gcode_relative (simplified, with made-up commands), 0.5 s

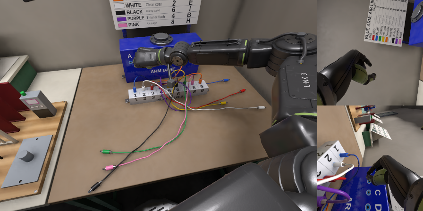R 635 -205 134, 74 -1 -67, 25 93 26, 0, tips 14 43 124, 17 54 125, 6 44 68, -10 41 61, -22 40 55. L 668 31 442, 79 12 -61, -44 80 -41, 14, tips 15 -26 124, 15 -68 125, 6 -43 74, -10 -41 66, -22 -40 59. Base. Head -26 49. Camera 94 -36 506, 59 -29 -75, -44 -90 0

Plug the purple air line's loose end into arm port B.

T2 G91 G1 X-89.2 Y8.2 Z-76.0 A16.6 B21.5 C-7.0 S14.1
